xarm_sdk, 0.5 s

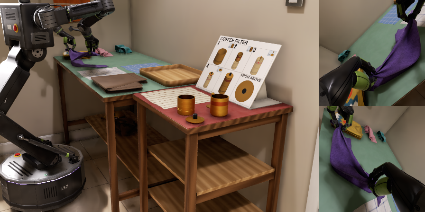R 448 23 882, 1 1 -100, 88 48 1, 0, tips 17 44 122, 24 59 126, 5 57 124, -10 43 56, -22 42 51. L 460 299 879, 2 0 -100, -89 46 -2, 1, tips 18 -41 122, 25 -59 125, 6 -56 124, -10 -43 56, -22 -42 51. Base. Camera -856 -1862 1243, 69 66 -31, 69 -72 -1
right.set_servo_cartesian([448.4, 23.1, 881.9, 179.5, -0.2, 118.8])
right.set_gripper_position(0)
right.move_thumb(16.8, 44.3, 121.5)
right.move_index(23.8, 58.6, 125.5)
right.move_middle(5.0, 56.9, 124.5)
right.move_ring(-10.0, 43.0, 55.9)
right.move_little(-21.7, 41.6, 51.0)
left.set_servo_cartesian([460.2, 298.8, 879.2, -178.9, 0.3, -117.6])
left.set_gripper_position(11)
left.move_thumb(18.2, -41.3, 122.3)
left.move_index(24.6, -59.1, 125.5)
left.move_middle(6.1, -56.1, 124.5)
left.move_ring(-9.8, -42.5, 55.8)
left.move_little(-22.0, -42.0, 51.1)
base.move(0.0, 0.0, 0.0)

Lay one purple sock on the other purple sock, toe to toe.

right.set_servo_cartesian([458.0, 30.1, 831.6, 180.5, -0.4, 119.7])
right.move_thumb(18.7, 63.4, 112.4)
right.move_index(21.0, 43.7, 119.4)
right.move_middle(5.0, 45.7, 118.6)
right.move_ring(-10.1, 42.7, 55.8)
right.move_little(-21.1, 40.7, 51.7)
left.set_servo_cartesian([469.2, 305.3, 829.1, -179.7, 0.3, -117.5])
left.set_gripper_position(0)
left.move_thumb(18.7, -62.4, 112.1)
left.move_index(21.5, -44.7, 119.5)
left.move_middle(5.3, -44.3, 118.3)
left.move_ring(-9.9, -42.0, 56.2)
left.move_little(-21.4, -41.2, 51.8)
